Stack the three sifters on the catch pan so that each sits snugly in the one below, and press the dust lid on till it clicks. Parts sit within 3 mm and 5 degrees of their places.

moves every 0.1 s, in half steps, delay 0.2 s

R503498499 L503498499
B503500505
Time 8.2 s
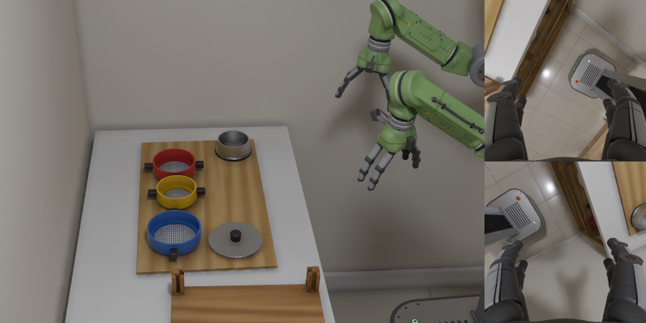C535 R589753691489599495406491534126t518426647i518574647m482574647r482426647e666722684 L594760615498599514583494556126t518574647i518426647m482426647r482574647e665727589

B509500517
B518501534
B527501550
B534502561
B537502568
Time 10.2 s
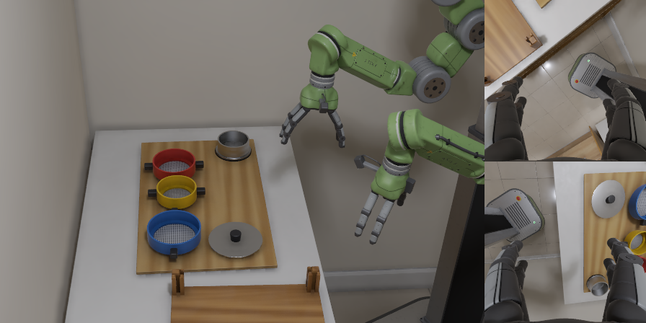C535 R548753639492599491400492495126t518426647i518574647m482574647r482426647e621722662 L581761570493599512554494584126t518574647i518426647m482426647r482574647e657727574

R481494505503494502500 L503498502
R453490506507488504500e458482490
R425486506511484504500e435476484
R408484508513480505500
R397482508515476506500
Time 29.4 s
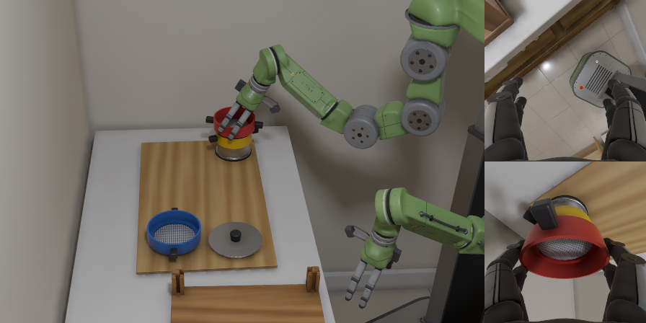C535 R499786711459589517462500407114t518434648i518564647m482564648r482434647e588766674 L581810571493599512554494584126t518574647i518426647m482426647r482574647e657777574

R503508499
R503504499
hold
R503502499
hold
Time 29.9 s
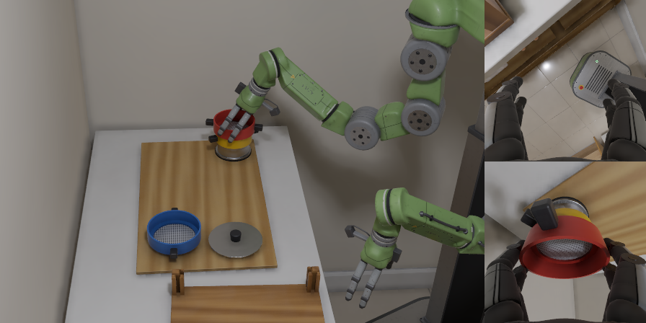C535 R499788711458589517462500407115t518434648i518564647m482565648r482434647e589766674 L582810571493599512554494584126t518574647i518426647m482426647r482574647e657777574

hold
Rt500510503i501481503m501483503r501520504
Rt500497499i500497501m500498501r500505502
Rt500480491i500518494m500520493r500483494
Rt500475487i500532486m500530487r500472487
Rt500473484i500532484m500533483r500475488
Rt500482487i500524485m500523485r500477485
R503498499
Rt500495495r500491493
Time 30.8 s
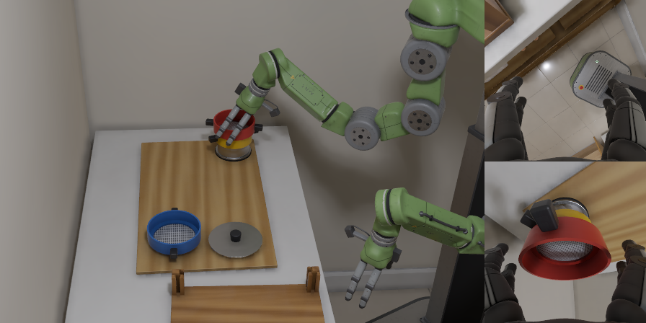C535 R499789711459589517462500407126t518404632i518597633m482597633r482406635e589767674 L581810571493599512554494584126t518574647i518426647m482426647r482574647e657777574

Rt500498498r500496497
R503486499t500505504i500493504m500494504r500507504
R503468499t500511509i500487508m500487508r500513508
R500444496t500512509i500487508m500487508r500513508
R499424490t500512509i500488508m500488507r500512508
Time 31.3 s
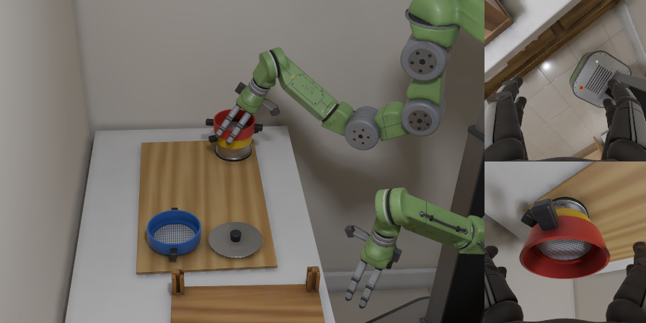C535 R499786711459589517462500407126t518404631i518596633m482597632r482405633e588766674 L581810571493599512554494584126t518574647i518426647m482426647r482574647e657777574

R492420470500494500500t500509507i500493505m500490507r500506504
R480434438500484500500t500502502m500495503r500505503
R469462413499476497500t500503502i500496503m500496503r500504502
R462492400500468496500t500501500i500496502m500497501r500504502
R463514396500462496500t500506503i500489505m500491504r500510505
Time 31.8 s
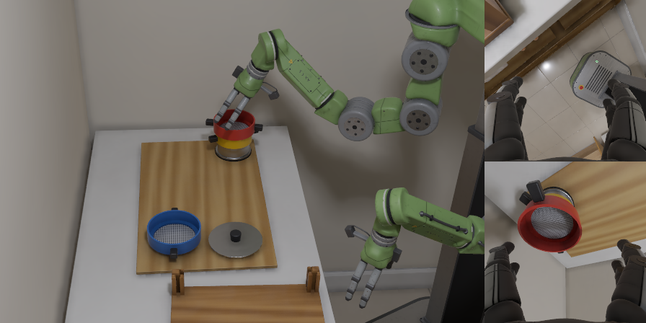C535 R495770699457590513471500404126t518415640i518585640m482584640r482416640e582758672 L582810571493599512554494584126t518574647i518426647m482426647r482574647e657777574

R463520396499458497500t500499499i500499500m500501499r500498499
R463522396499456497500t500503502i500493503m500494503r500504502
R463522396499454497500t500499500i500504499m500503499r500496499
R463522396499454497500t500503502i500497502m500497502r500504503
R463522396499452497500t500499500i500504498m500504499r500498499
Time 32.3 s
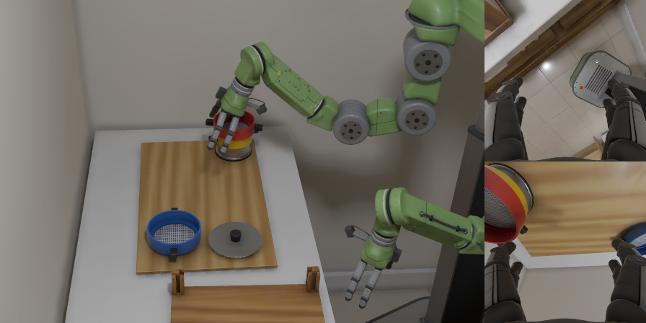C535 R484775671459591498508502400126t518419642i518578644m482578643r482420643e576757666 L582810571493599512554494584126t518574647i518426647m482426647r482574647e657777574

R462522398499454497500
R462522398499456497500m500503499r500497498
R460520397499458497500r500498499
R461520395499462497500i500501500
R461522395500470500500
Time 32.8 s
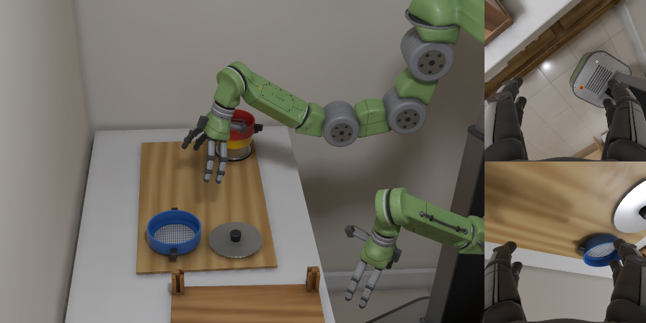C535 R473782641468593482550501414126t518418642i518581642m482582642r482418642e566753658 L582810571493599512554494584126t518574647i518426647m482426647r482574647e657777574

R463522396500476500500
R464520401500486500500
R466518410499494502500
R471516421
R479510440
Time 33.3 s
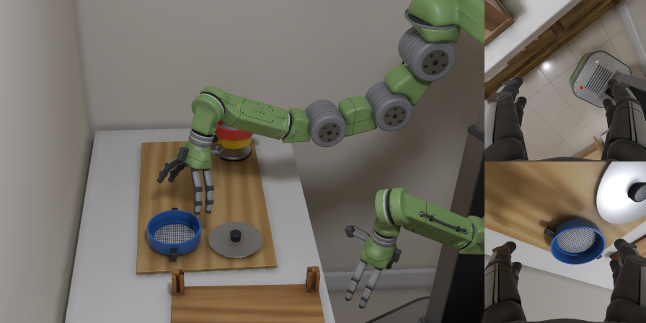C535 R464788615473594478563500423126t518418642i518582642m482582642r482418642e555747647 L581810571493599512554494584126t518574647i518426647m482426647r482574647e657777574

R488506461
R495502481
hold
hold
hold
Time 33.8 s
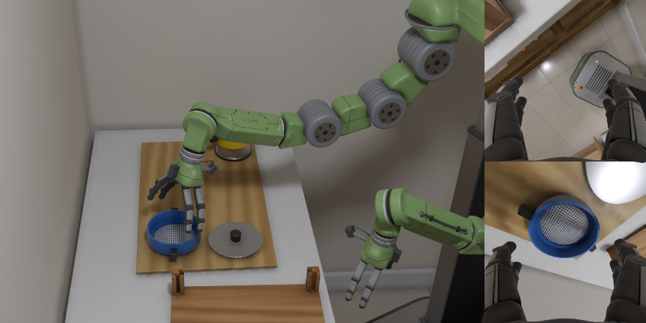C535 R461790607472593478563500422126t518418642i518582642m482582642r482418642e552743642 L582810571493599512554494584126t518574647i518426647m482426647r482574647e657777574

hold
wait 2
R502516501
R502536501
R503552502
R504554500
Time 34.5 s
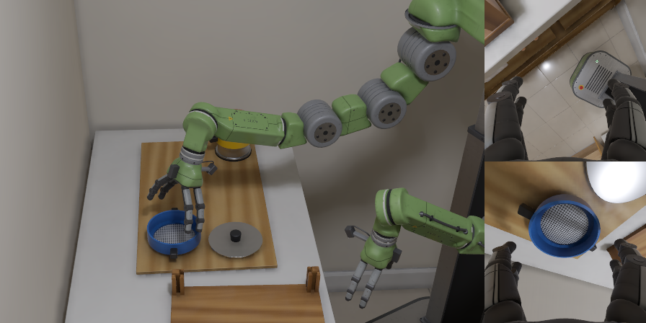C535 R461794608472593477563500422126t518418642i518582642m482582642r482418642e553745643 L582810571493599512554494584126t518574647i518426647m482426647r482574647e657777574

R504548500
R503536499
R503520499
R503508499
hold
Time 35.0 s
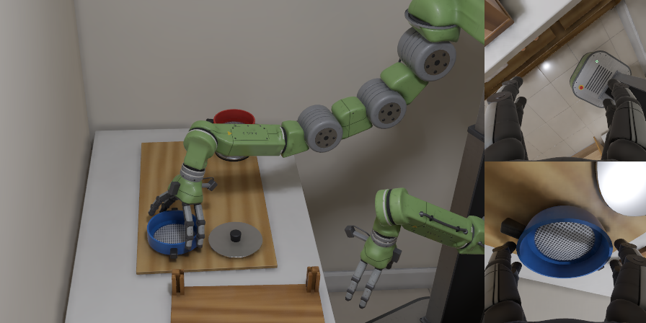C535 R461805608472593477563500422126t518418642i518582642m482582642r482418642e553748643 L582810571493599512554494584126t518574647i518426647m482426647r482574647e657777574

hold
hold
Rt500504502i500497502m500496502r500502501
Rt500509505i500491505m500490505r500508505
Rt500512504i500487504m500487504r500511505
Rt500508502i500487503m500488503r500511504
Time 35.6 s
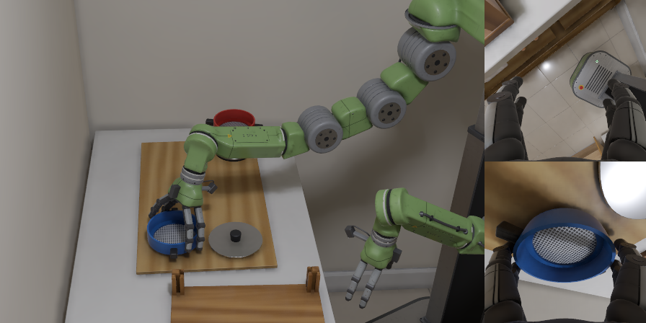C535 R461805608472593477563500422126t518421644i518580644m482579644r482420643e553748643 L582810571493599512554494584126t518574647i518426647m482426647r482574647e657777574

Rt500497498i500499500m500500501r500501500
Rt500500501i500495503m500492503r500509503
Rt500507503i500486506m500483506r500518506
Rt500514505i500479507m500477507r500523507
R503496502t500513504m500479506
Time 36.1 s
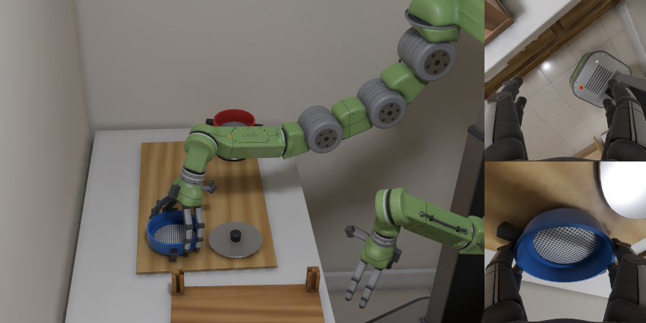C535 R461805608472593477563500422126t518424645i518574646m482574646r482424645e553748643 L582810571493599512554494584126t518574647i518426647m482426647r482574647e657777574

R504480505i500481505r500523506
R506462510500500500500i500482505r500522506
R513448533
R525448558500502500500
R534452582500510500500
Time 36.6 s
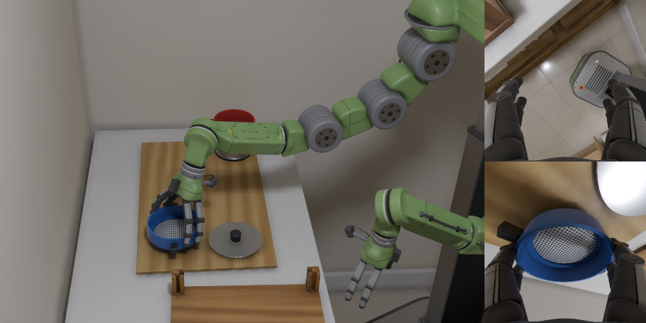C535 R463798612472593477563500422126t519426646i518572647m482573646r482425645e554748645 L581811571493599512554494584126t518574647i518426647m482426647r482574647e657777574

R539456593500518500500
R540460599501526498500e537514540 Le498502499
R540462599501532498500e533510535
R540464596501536498500e534508533 Le498502499
R539466593501538498500
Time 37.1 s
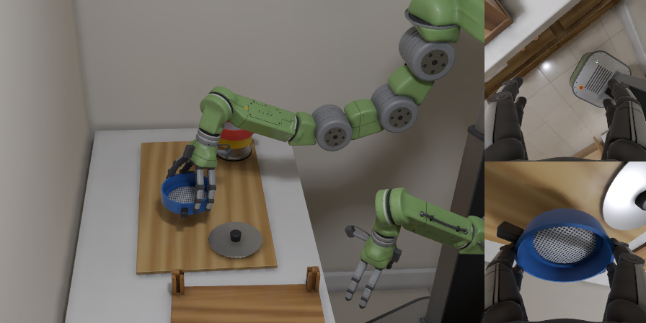C535 R471788634468593482548500412126t519426646i518572647m482573646r482425645e564754654 L582810571493599512554494584126t518574647i518426647m482426647r482574647e657777574

R538466591501540498500
R536468587501540498500
R534468586500540500500
R535468584500540500500
R537466585501540498500
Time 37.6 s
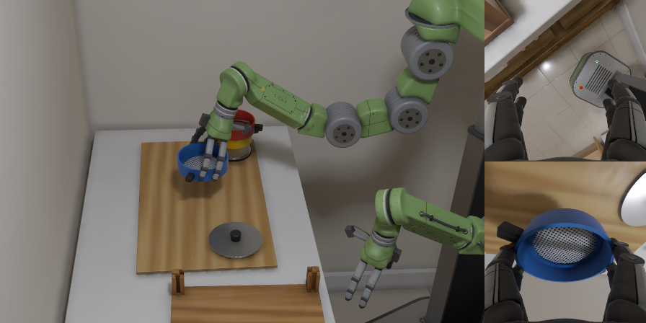C535 R480779660464593495512499401126t519426646i518572647m482573646r482425645e571756662 L581810571493599512554494584126t518574647i518426647m482426647r482574647e657777574

R536466587501540498500
R535466591501540498500i500483504r500523506
R538464595501540498500
R540462599501536498500
R542462600503532499500
